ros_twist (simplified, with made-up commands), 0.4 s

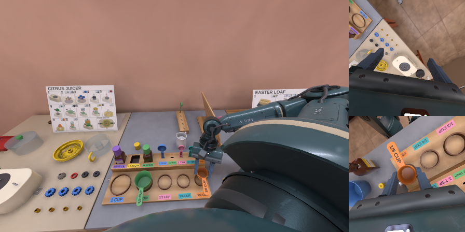R 205 -297 84, -23 32 -92, 82 57 -1, 44. L 420 332 401, -1 0 -100, 0 100 0, 110. Base. Head -40 38. Camera 96 -55 566, 61 -50 -61, -64 -77 0

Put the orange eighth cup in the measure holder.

right_twist: {linear: {x: 0.000, y: 0.004, z: -0.042}, angular: {x: -0.01, y: -0.01, z: 0.05}}
right_gripper: {position: 0.034}
left_twist: {linear: {x: 0.000, y: 0.000, z: 0.000}, angular: {x: 0.00, y: 0.00, z: 0.00}}
left_gripper: {position: 0.110}
cmd_vel: {linear: {x: 0.000, y: 0.000}, angular: {z: 0.000}}
head: {pan: 0.00, tilt: 0.00}
